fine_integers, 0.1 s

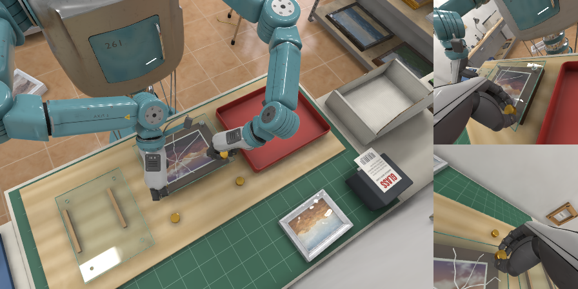R 525 -98 67, 0 0 -100, 86 -50 0, 17, tips 16 30 124, 24 63 126, 6 62 126. L 528 93 66, 1 2 -100, 45 89 2, 17, tips 15 -31 124, 24 -63 125, 6 -63 125. Base. Camera 770 -130 768, -35 28 -89, 51 86 6
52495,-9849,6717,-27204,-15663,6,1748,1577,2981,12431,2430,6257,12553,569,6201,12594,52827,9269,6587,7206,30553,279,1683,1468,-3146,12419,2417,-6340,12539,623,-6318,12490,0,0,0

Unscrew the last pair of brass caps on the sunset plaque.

52529,-9918,6804,-22878,-21508,18,248,1576,4578,11980,2229,5503,12300,568,5432,12271,52739,9137,6732,494,31414,153,161,1700,-4938,11840,2281,-5458,12307,637,-5658,12247,-12,7,-3
